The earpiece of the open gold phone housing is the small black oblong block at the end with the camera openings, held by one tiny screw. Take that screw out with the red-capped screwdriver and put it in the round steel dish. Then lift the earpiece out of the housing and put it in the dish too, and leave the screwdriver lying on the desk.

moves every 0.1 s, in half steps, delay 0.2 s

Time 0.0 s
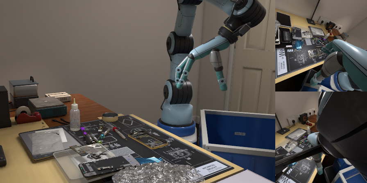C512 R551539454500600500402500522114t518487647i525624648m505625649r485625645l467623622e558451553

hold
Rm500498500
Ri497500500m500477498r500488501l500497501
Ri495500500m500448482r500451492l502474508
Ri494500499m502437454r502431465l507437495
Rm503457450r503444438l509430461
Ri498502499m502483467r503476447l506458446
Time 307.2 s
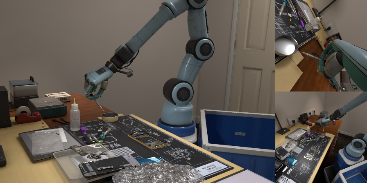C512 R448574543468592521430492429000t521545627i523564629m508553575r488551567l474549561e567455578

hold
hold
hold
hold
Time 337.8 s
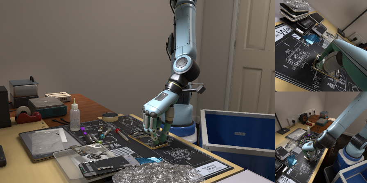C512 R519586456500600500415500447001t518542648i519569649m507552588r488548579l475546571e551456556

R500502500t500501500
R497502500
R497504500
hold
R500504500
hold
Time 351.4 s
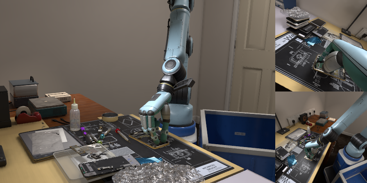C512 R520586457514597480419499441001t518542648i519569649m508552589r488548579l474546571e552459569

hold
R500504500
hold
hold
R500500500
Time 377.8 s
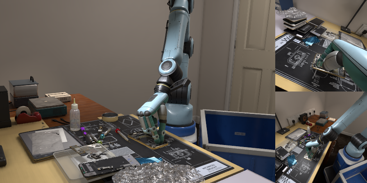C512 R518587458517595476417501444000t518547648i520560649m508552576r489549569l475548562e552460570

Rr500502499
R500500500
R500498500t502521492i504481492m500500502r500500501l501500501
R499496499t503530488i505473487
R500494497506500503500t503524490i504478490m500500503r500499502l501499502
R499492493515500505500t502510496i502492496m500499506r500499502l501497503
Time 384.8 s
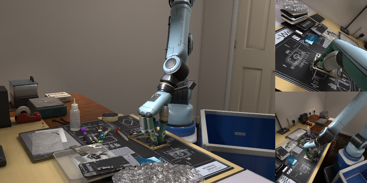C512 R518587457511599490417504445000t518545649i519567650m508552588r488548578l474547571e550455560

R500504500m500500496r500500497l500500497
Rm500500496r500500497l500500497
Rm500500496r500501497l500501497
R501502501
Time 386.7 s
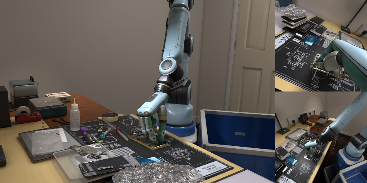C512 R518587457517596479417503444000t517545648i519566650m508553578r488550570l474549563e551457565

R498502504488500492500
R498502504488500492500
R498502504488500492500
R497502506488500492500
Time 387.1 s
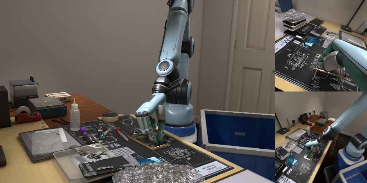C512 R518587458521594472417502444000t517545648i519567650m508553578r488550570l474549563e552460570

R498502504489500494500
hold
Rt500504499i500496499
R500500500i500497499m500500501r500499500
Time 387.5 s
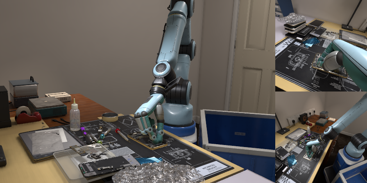C512 R518587458525591466417502444000t518549647i520563649m508553578r488550570l474549563e553465575

Rt500503499i500498499m500499502r500499501l500500501
hold
R500498500t500506498i501494498m500500502r500500502l501499501
R500494500t501513496i502487496m499500500r500500501l501500500
R500490497504500504500t501512496i502488496l501500500
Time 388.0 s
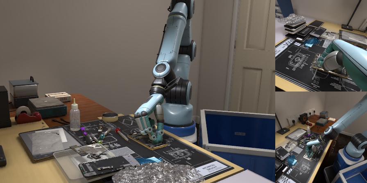C512 R518587458526590465417502444000t518549647i520563649m508552580r488549571l474549564e554466576

R500488494512498510500t501505498i501495498m500500502r500500502l500500502
R502488490522498518500t500496500i499503500m500498505r500499506l500500503
R502492487526496522500t500493501i499506501m500498505l500500504
R503496489523498519500m500499504r500499504l500500502
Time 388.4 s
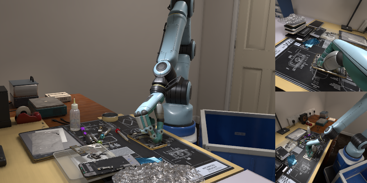C512 R517586458523592468417501444000t518549647i520562649m507552580r488549572l474548565e553463575

R502498493515498513500m500500503l500500502
Ri500502500m500501502r500500501
Rm500501502l500499501
Rm500501501l501499501
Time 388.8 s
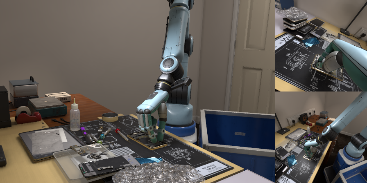C512 R517585457513597480418500443000t518543648i519568650m507550587r488548578l474548569e551456566

hold
Rl501499501
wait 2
R500502497507500499500
R502504496513500499500
R502508496513498499500
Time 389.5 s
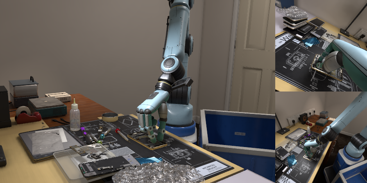C512 R517585457512597481418499443000t518543648i519569650m507552588r488548578l475546571e551456566

R500506497507498499500
R500504500
hold
hold
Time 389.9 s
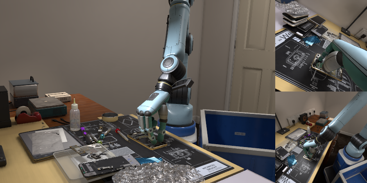C512 R517586457513598488419503442000t518543648i519569650m507552588r488548578l475546571e550454561

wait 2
R499500499
R499502499
hold
R500502500
hold
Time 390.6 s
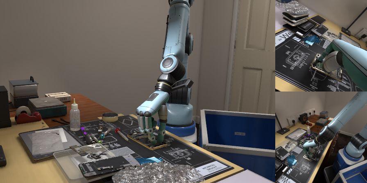C512 R517586456513598488419504442000t518543648i519569650m507552588r488548578l475546571e550454560

R501502499
hold
hold
R500502500
hold
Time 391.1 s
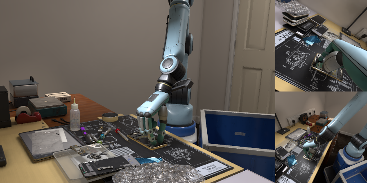C512 R517587456513598488419504442000t518543648i519569650m507552588r488548578l475546571e550454560

R500502500
hold
hold
Rt500502500i500499500
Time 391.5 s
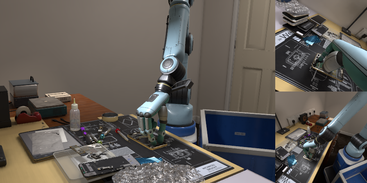C512 R517587456513598488419504442000t518543648i519569650m507552588r488548578l475546571e550454560

Rt500505500i500495500
Rt500506500i500494500
Rt500502499i501493499
R500502500t500506498i501495498m500500499
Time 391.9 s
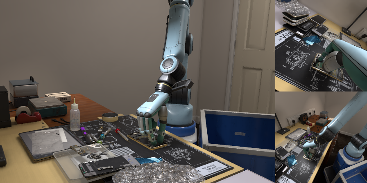C512 R517587456513598488419504442000t518544649i519568650m507552588r488548578l475546571e550454560

Ri501496498m500500497r500500497l500501497
Rm500500496r500500496
Rm500500496l500500497
Rm500500497r500501497l500500498
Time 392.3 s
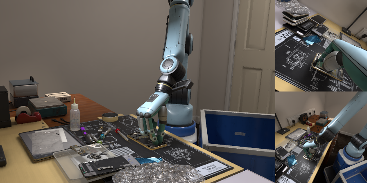C512 R517587456513598488419504442000t518547648i520562649m507552587r488548578l475547570e550454560

Rm500500497l500501498
Rr500501498
hold
hold
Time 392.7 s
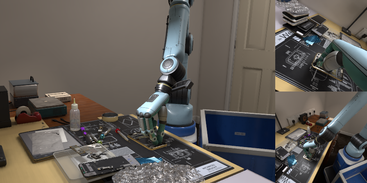C512 R517587456513598488419504442000t518548648i520562649m507552582r488549573l474548566e550454560

hold
R500498500
R500496500
R501494499504496507500
R503492494508490512500
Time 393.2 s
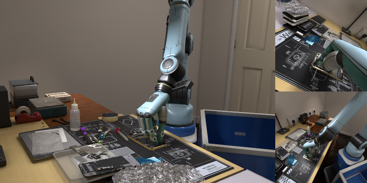C512 R517587456513598488419504442000t518548648i520562649m507552581r488549573l474548566e550454560

R503492492511488517500
R503496489511486517500
R503500492508490514500
R503502494505492509500
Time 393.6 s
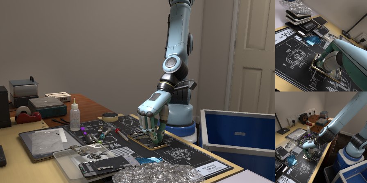C512 R517586456507600493422501438000t518548648i520562649m507552581r488549573l474548566e550453559

R501502499503496506500
hold
Rt500504499
Rt500505499i500496499m500500499r500500499l501500499
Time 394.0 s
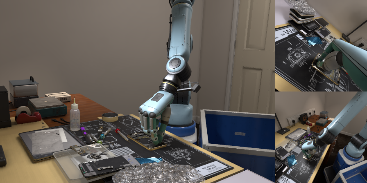C512 R517586455501600496425498434000t518548648i520562649m507552581r488549573l474548566e550454557

Rt501505499r500500498
Rm500501498l500500499
Rl500500499
Ri501495498r499501499
Rt500504499i500496499
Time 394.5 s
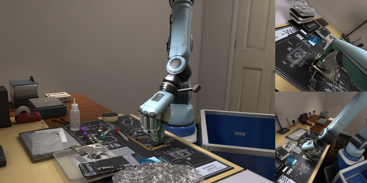C512 R517586455501600496425498434000t518549648i520563649m507552580r489549571l475548565e550454557

Rm500500501r500500501
R500502500i501497499l501500501
Ri501496499m500499501
hold
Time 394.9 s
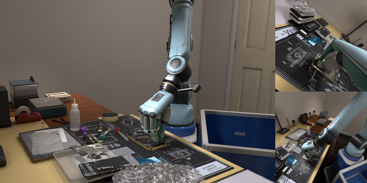C512 R517586455501600496425498434000t518548648i520562649m507553579r488549571l474548564e550454557

R500500500
hold
Rm500500501
hold
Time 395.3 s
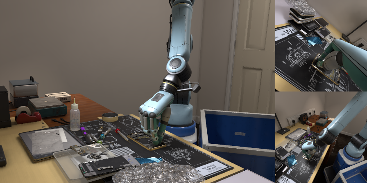C512 R517586455501600496425498434000t518548648i520562649m507552580r488549572l475548565e550454557

hold
Rt501504498i501497499
hold
Ri500497499
R499500501
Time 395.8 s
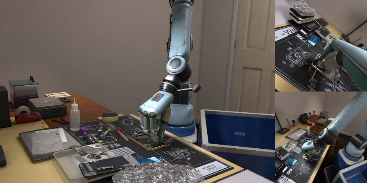C512 R517586455501600496425498434000t518548648i520562649m507552581r488549572l475548565e550454557

Rt500504499
R498502504
R498502504
Ri501498499
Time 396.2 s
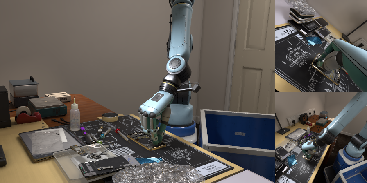C512 R517586455501600496425498434000t518548648i520562649m507552581r488549572l475548565e550454557

R498500504
R498500504
R498500504
R497502503
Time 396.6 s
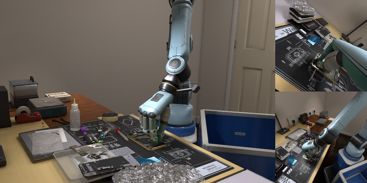C512 R517587456501600496425498434000t518548648i520563649m507552581r488549572l475548565e550454558

R499502501
hold
hold
R500496500t500503498
R500494500
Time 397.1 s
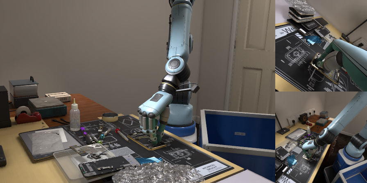C512 R517587456501600496425498434000t518548648i520563649m507552581r488549572l475548565e550454558

R502494496t500503499
R503496492
R503498489
R503498489
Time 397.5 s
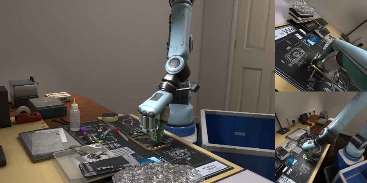C512 R517586456501600496425498434000t518548647i520563649m507552581r488549572l475548565e550454558

R502502493
R502504496
hold
R500502500
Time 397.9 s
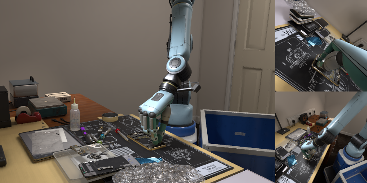C512 R517586454501600496425498434000t518548647i520563649m507552581r488549572l475548565e550454557

hold
hold
hold
hold
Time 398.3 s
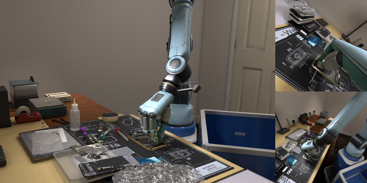C512 R517586454501600496425498434000t518548647i520563649m507552581r488549572l475548565e550454556

hold
hold
hold
R500502500
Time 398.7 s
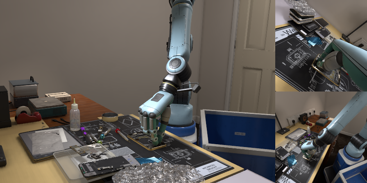C512 R517586454501600496425498434000t518548647i520563649m507552581r488549572l475548565e550454556

hold
R500502503
hold
R498502504
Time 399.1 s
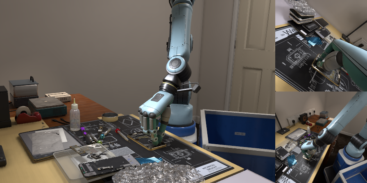C512 R517586454501600496425498434000t518548647i520563649m507552581r488549572l475548565e550454556

hold
R498502504
Rt500505499i500496499m500500499
R498500504i500495499r500500499
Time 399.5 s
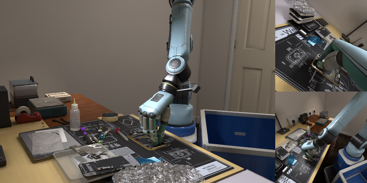C512 R517586455501600496425498434000t518548647i520563649m507552581r488549572l475548565e550454557

R497502503m500501498l500500499
R497502503
Rm500500499
Rt501505498
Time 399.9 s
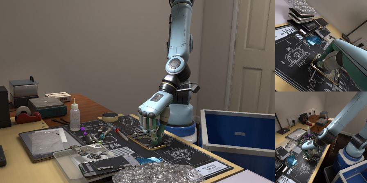C512 R517587455501600496425498434000t517549648i520562650m507553580r488549571l475548564e550454557

Rt501506498i501494498
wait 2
R500496500t501509498i501492497
R500492500500498500500t501514496i502487495m500500501
R500492500497490500500t501508497i501493497m500500503r500500502l501500502
R501494499493482498500t501498498i500502499m500499506r500498504l501499505
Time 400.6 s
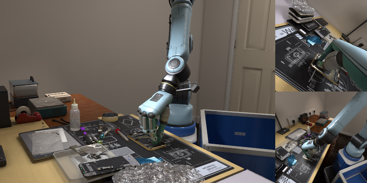C512 R516586455501600496425498434000t518549648i520562649m507552579r488549571l474548564e550454557

R503498497490476498500t500492499i499509500m500500507r500497505l500499504
R503498494490474498500t500492501i499509501m500500506r500498504l500500503
R502498496490474498500t500494501m500500503l500500502
R502498496490476498500r500501502
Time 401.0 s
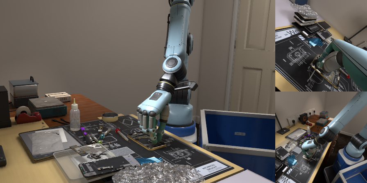C512 R517585455502600493432496427000t518544647i519567649m507552586r489547576l475547568e550454560

R501498499493484498500l500499501
Rl500499501
Rt500501500
hold
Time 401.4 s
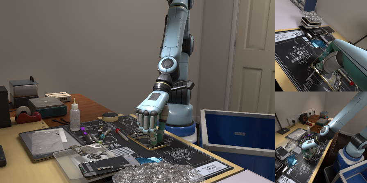C512 R517585454504599488442493419003t518540648i519571650m507552588r489547578l474547570e550456564

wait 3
R501500499499494501500
R501502499499490501500
R501504499499488501500
R500504497
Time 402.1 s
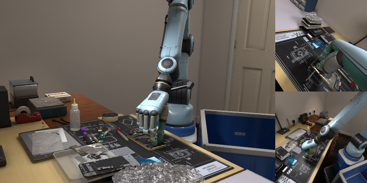C512 R517585454504599488443493418002t518541648i519571650m507552588r489547578l474546571e550457564

R500502497500496500500
R501502499
hold
hold
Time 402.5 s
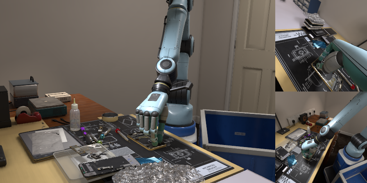C512 R517586453504599488447492415002t518541648i519571650m507552588r489547578l474546571e550458565

hold
hold
R501500501500502500500
R501502501500504500500
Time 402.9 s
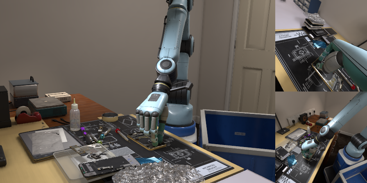C512 R517586453504599488447492415002t518541648i519571650m507552588r489547578l474546571e550458565

hold
R500502500500504500500
hold
hold
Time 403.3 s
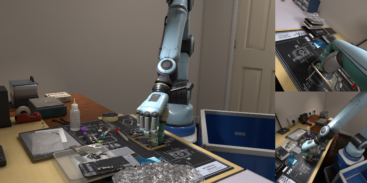C512 R518586453504599488446492416002t518541648i519571650m507552588r489547578l474546571e550458565

R500502500
hold
hold
R500502500
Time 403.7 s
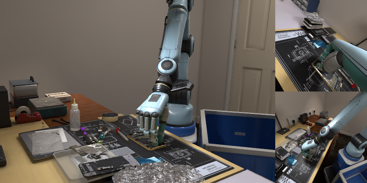C512 R518587453504599488445492417002t518541648i519571650m507552588r489547578l474546571e550458565

hold
Rt500500501
R500500500
hold
hold
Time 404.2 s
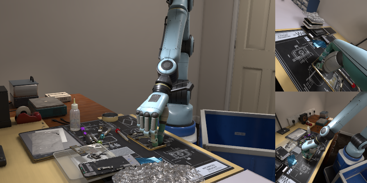C512 R518587453504599488445492417002t518542648i519571650m507552588r489547578l474546571e550458565

hold
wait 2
R499502501501500499500
R497502500503500497500t500499500
R497502500504500496500
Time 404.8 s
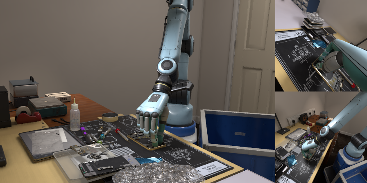C512 R518586453504599488445492417001t518542648i519571650m507552588r489547578l474546571e550458565

R499502499506500497500
hold
Rt499499500
hold
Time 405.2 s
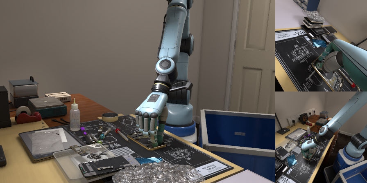C512 R517587453506599490445495417001t519542648i519571650m507552588r489547578l474546571e549456562

hold
hold
Rt499503500i500496500
Rt499505500i500494500
Ri501493500
